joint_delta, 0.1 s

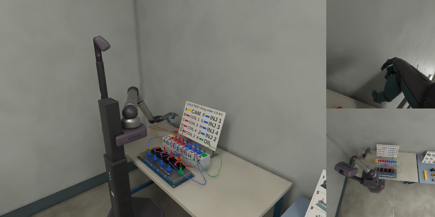R joints -56 78 -26 89 85 -68 -27, 624 144 145, 64 -57 -52, 59 -8 81, 45, tips 14 5 121, 15 88 122, 6 43 74, -10 40 66, -21 39 60. Torso joints 806. Base. Camera -579 -1273 903, 56 76 -32, 79 -61 -4

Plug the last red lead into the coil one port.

R527517543420605454500501t499500500m500500500r500500500l500500500
